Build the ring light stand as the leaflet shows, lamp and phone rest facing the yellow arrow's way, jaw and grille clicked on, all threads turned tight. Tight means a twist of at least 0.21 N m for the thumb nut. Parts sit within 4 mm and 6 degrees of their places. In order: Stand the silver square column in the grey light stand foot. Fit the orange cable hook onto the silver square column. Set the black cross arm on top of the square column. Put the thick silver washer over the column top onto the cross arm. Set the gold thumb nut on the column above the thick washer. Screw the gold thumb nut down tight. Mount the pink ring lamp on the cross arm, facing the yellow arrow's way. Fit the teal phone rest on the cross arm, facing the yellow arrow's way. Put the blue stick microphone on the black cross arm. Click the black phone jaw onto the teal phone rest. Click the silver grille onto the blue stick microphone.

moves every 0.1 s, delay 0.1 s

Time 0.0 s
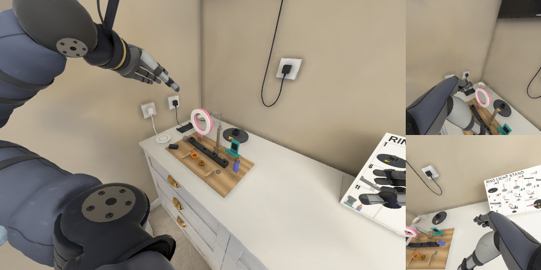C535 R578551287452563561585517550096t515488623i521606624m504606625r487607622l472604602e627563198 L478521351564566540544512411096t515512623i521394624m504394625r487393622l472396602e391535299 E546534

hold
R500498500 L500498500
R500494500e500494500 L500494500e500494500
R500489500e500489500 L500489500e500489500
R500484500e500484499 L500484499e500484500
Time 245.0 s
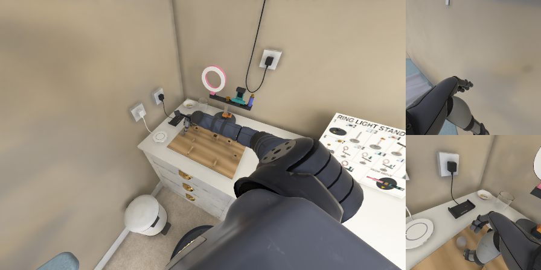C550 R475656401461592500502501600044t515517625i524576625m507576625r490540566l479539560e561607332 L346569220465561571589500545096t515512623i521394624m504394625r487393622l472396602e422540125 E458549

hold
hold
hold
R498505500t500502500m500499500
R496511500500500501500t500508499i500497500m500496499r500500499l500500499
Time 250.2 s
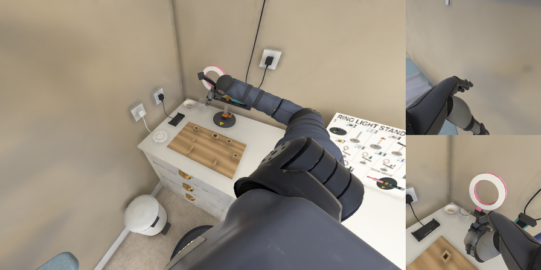C550 R512610409464592512526497597021t515528624i524565625m507564625r490543556l478542551e589580335 L346568220465561571589500545096t515512623i521394624m504394625r487393622l472396602e421540125 E458549

R532469506500505500500
R530473506500505500500e517466493
R529477506500504499500e511489492
R531481506500503499500
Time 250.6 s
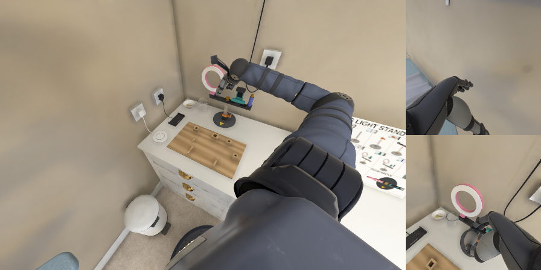C550 R526597412465593516533497594021t515528624i524565625m507564625r490543556l478542551e598564332 L346568220465561571589500545096t515512623i521394624m504394625r487393622l472396602e421540125 E458549

R534484507500503499500
R541489509501504499500
R549496510501505499500
R553499510500506499500
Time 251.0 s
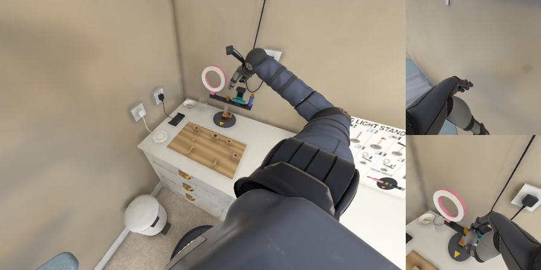C550 R543591415467593518538496592021t515528624i524565625m507564625r490543556l478542551e600573327 L346568220465561571589500545096t515512623i521394624m504394625r487393622l472396602e421540125 E458549

R553500510500506499500e503515488
R552503510501506499500e504511488
R550507509501506499500
R537515507500505499500t503521493
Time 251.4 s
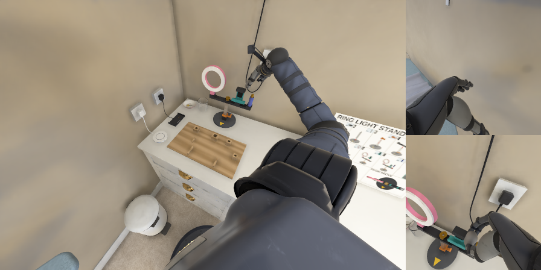C550 R566592420470593521546495589021t515528624i524565625m507564625r490543556l478542551e601582322 L346569220465561571589500545096t515512623i521394624m504394625r487393622l472396602e421540125 E458549

R521522505500503499500
R509523502
R502518500
R500509500
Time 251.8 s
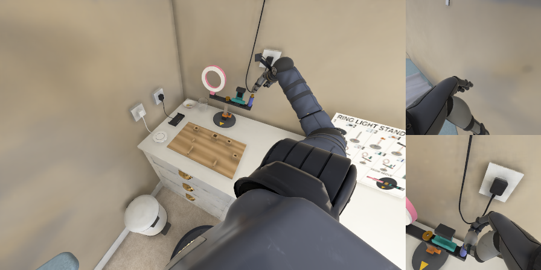C550 R575601421471593522549495587021t515528624i524565625m507564625r490543556l478542551e601587318 L346569220465561571589500545096t515512623i521394624m504394625r487393622l472396602e421540125 E458549

R500502500500501499500
hold
hold
hold
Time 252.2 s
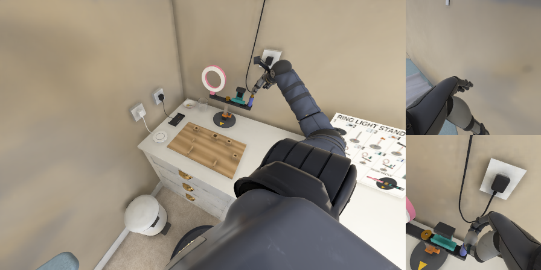C550 R575602422472593522550494587021t515528624i524565625m507564625r490543556l478542551e601588318 L346569220465561571589500545096t515512623i521394624m504394625r487393622l472396602e421540125 E458549

R499501500
R499503500501500499500
R499505499501500498500
R499506499501500498500
R499506500
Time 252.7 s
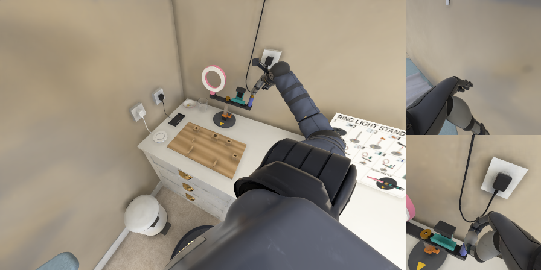C550 R575604421474594523550493586021t515528624i524565625m507564625r490543556l478542551e601588317 L346569220465561571589500545096t515512623i521394624m504394625r487393622l472396602e421540125 E458549

R500506500
R500505500
R500505500
R500505500
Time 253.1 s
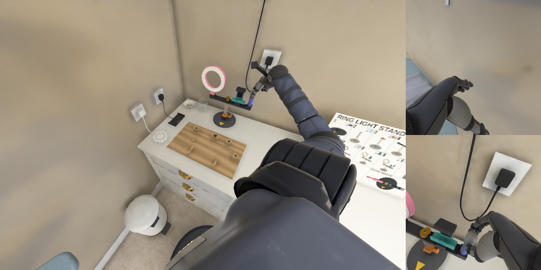C550 R575606421474594523550492586021t515528624i524565625m507564625r490543556l478542551e601589316 L346569220465561571589500545096t515512623i521394624m504394625r487393622l472396602e421540125 E458549

R500505500
R500506500
R500505500
R500504500
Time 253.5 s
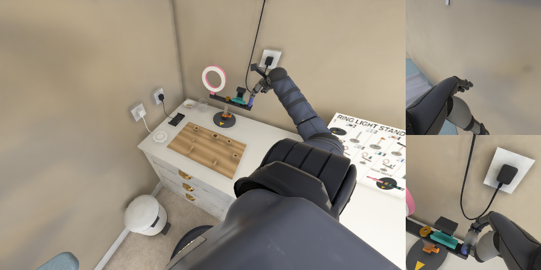C550 R575609422474594524550492586021t515528624i524565625m507564625r490543556l478542551e600590316 L346569220465561571589500545096t515512623i521394624m504394625r487393622l472396602e421540125 E458549

hold
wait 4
R500503500
R500504500
R499505501
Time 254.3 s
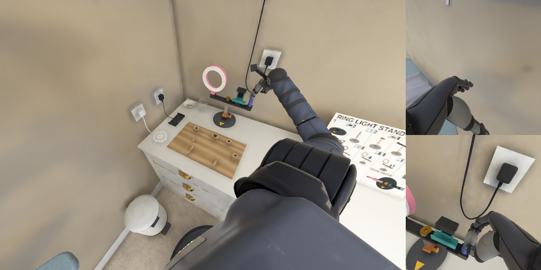C550 R575609422474594524550492586021t515528624i524565625m507564625r490543556l478542551e600591316 L346569220465561571589500545096t515512623i521394624m504394625r487393622l472396602e421540125 E458549

R499506501
R499508501
R499509501
R499510501e502499499
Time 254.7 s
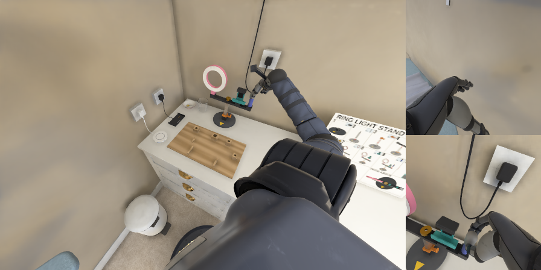C550 R575609422474594524550491586021t515529624i524565625m507564624r490543556l478542551e600591316 L346569220465561571589500545096t515512623i521394624m504394625r487393622l472396602e421540126 E458549

R499510502
R499512502
R498513502
R498514502
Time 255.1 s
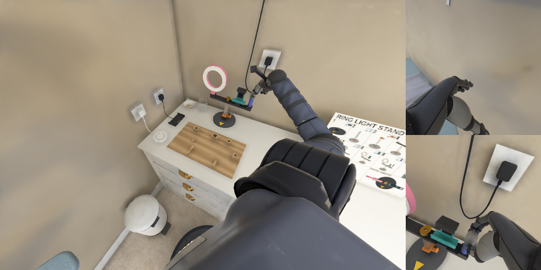C550 R575610422474593525550491586021t515529624i524565625m507564624r490543556l478542551e601591316 L346569220465561571589500545096t515512623i521394624m504394625r487393622l472396602e421540126 E458549

R499502503499500500500
hold
hold
hold
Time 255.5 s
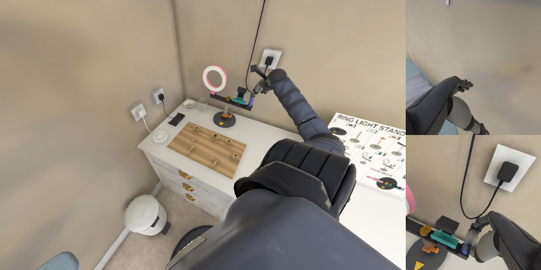C550 R575609422474594524550491586021t515529624i524565625m507564624r490543556l478542551e601590315 L346568220465561571589500545096t515512623i521394624m504394625r487393622l472396602e421540125 E458549

hold
hold
R500503501
R499503501 L500500502
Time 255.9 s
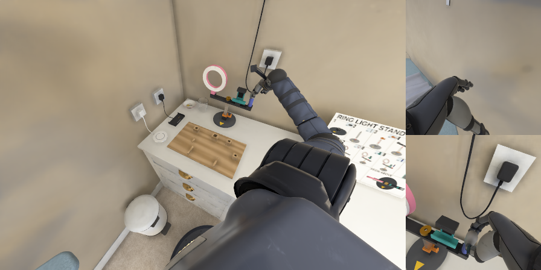C550 R575609422474594524550492586021t515529624i524565625m507564624r490543556l478542551e601590316 L346568220465561571589500545096t515512623i521394624m504394625r487393622l472396602e421540126 E458549

R498502502 L500500502
R498502504
R497501506 L500500500
R497501506
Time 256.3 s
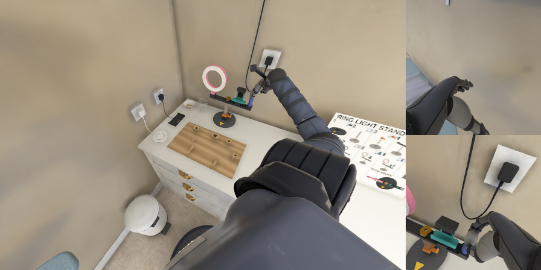C550 R575609423474594524550492586021t515529624i524565625m507564624r490543556l478542551e601590316 L346568220465561571589500545096t515512623i521394624m504394625r487393622l472396602e421540126 E458549

R497502504
R497502502 L500500502
R497503500
R497503499
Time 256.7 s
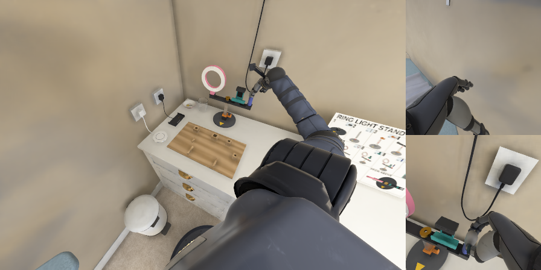C550 R574609423474594524550492586021t515529624i524565625m507564624r490543556l478542551e600589318 L346568220465561571589500545096t515512623i521394624m504394625r487393622l472396602e421540126 E458549

Rt504521494i498486496m499491498
R498503500499500500500
hold
hold
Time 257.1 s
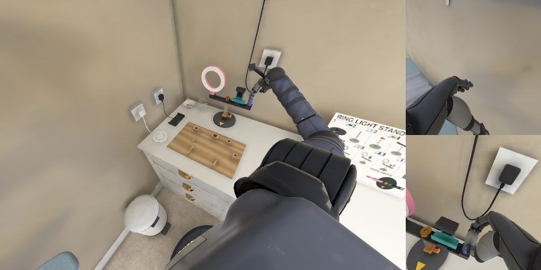C550 R574609423475594523550492586021t515529624i524565626m506564625r490543556l478542551e600589317 L346568220465561571589500545096t515512623i521394624m504394625r487393622l472396602e421540126 E458549

R498503501500500500500
hold
hold
R500501501
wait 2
R499501501
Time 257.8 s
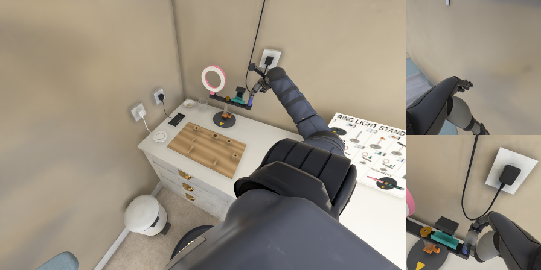C550 R574608423475594523550492586021t515528624i524565626m506564625r490543556l478542551e600589317 L346568220465561571589500545096t515512623i521394624m504394625r487393622l472396602e421540125 E458549

hold
R500500500
hold
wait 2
R500500500
